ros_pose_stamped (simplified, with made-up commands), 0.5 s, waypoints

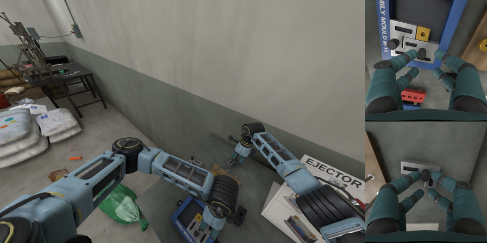R 597 -171 41, 0 0 -100, 86 -51 0, 15, tips 19 -16 131, 19 15 131, -19 11 131, -19 -12 131. L 282 -46 71, -2 0 -100, 96 -29 -1, 27, tips 19 21 131, 19 -22 131, -19 -21 131, -19 21 131. Base. Camera 137 21 623, 76 21 -62, 26 -97 0
right_pose: {position: {x: 0.5967, y: -0.1708, z: 0.0410}, orientation: {x: -0.870, y: -0.493, z: 0.000, w: 0.002}}
right_gripper: {position: 0.0145}
right_thumb: {thumb_x: 0.0186, thumb_y: -0.0159, thumb_z: 0.1313}
right_index: {index_x: 0.0186, index_y: 0.0148, index_z: 0.1313}
right_middle: {middle_x: -0.0186, middle_y: 0.0110, middle_z: 0.1309}
right_ring: {ring_x: -0.0186, ring_y: -0.0117, ring_z: 0.1309}
left_pose: {position: {x: 0.2815, y: -0.0460, z: 0.0710}, orientation: {x: -0.805, y: -0.594, z: 0.007, w: 0.003}}
left_gripper: {position: 0.0270}
left_thumb: {thumb_x: 0.0190, thumb_y: 0.0214, thumb_z: 0.1311}
left_index: {index_x: 0.0186, index_y: -0.0218, index_z: 0.1313}
left_middle: {middle_x: -0.0186, middle_y: -0.0213, middle_z: 0.1308}
left_ring: {ring_x: -0.0186, ring_y: 0.0209, ring_z: 0.1306}
base: {forward: 0.0000, left: 0.0000, turn_left: 0.000}

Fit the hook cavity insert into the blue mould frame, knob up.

right_pose: {position: {x: 0.5969, y: -0.1708, z: 0.0403}, orientation: {x: -0.870, y: -0.493, z: 0.000, w: 0.002}}
right_gripper: {position: 0.0000}
right_thumb: {thumb_x: 0.0186, thumb_y: -0.0034, thumb_z: 0.1264}
right_index: {index_x: 0.0186, index_y: -0.0026, index_z: 0.1228}
right_middle: {middle_x: -0.0186, middle_y: -0.0084, middle_z: 0.1221}
right_ring: {ring_x: -0.0186, ring_y: 0.0082, ring_z: 0.1221}
left_pose: {position: {x: 0.3887, y: -0.0045, z: 0.0895}, orientation: {x: -0.736, y: -0.677, z: 0.002, w: 0.001}}
left_gripper: {position: 0.0269}
left_thumb: {thumb_x: 0.0190, thumb_y: 0.0218, thumb_z: 0.1311}
left_index: {index_x: 0.0186, index_y: -0.0217, index_z: 0.1314}
left_middle: {middle_x: -0.0186, middle_y: -0.0211, middle_z: 0.1307}
left_ring: {ring_x: -0.0186, ring_y: 0.0206, ring_z: 0.1304}
base: {forward: -0.0002, left: 0.0000, turn_left: 0.000}
